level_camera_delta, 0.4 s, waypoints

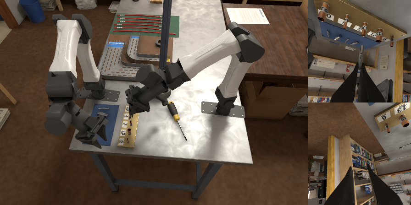R -186 679 325, 63 72 -31, 44 0 90, 30. L -90 705 471, -78 61 -16, 21 1 -98, 7. Camera 814, 0 80 59, 100 0 0

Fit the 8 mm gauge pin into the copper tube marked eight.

R500500500500500500500 L499513500499500500493
